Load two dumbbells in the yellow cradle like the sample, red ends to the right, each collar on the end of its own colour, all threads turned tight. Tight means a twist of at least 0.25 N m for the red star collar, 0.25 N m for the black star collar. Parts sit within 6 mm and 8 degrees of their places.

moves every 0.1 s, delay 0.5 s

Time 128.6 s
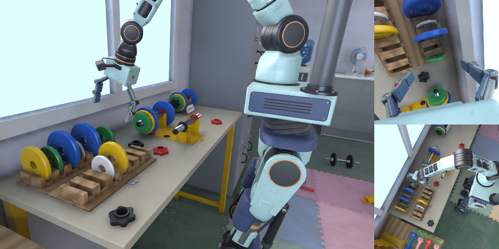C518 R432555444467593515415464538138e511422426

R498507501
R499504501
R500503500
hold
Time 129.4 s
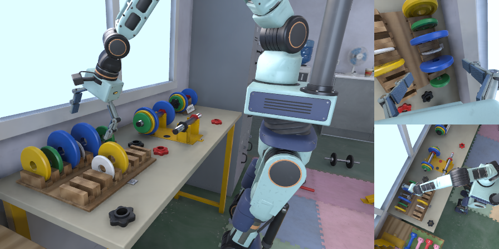C518 R424562428461591517417458537138e507432413

R496510502
R492519504
R489526506
R488529507500499500500
R489527505500499500500
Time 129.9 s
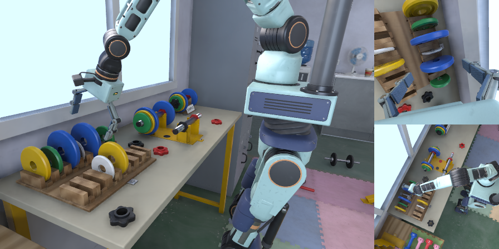C518 R423563428461591517417458537138e506432414

R492521504
R495513502
R497505501
hold
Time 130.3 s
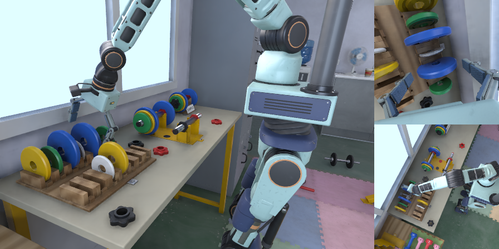C518 R419573430462591517417458537138e500441414

R500500500
R501500500500500500473
hold
hold
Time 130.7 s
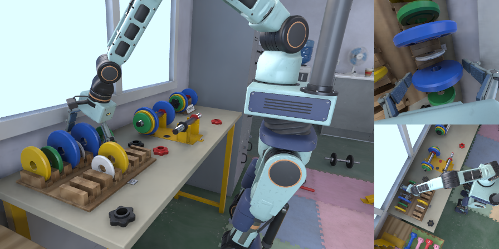C518 R417579432462591517417458536138e496446415

hold
hold
hold
hold
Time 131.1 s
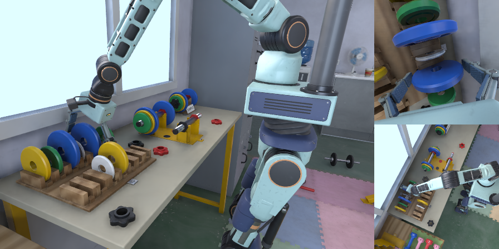C518 R417579432462591517417458536128e496446415

hold
R501499500
R502496499
R504491498
R507483497
R510469495
R510458496
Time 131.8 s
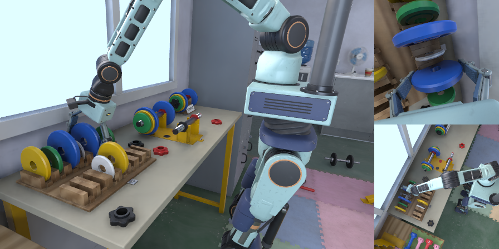C518 R416579432461591517417458536123e497446415

R520455502499500498500
R529462510498500496500
R539480517497500494500
R545498519496500492500
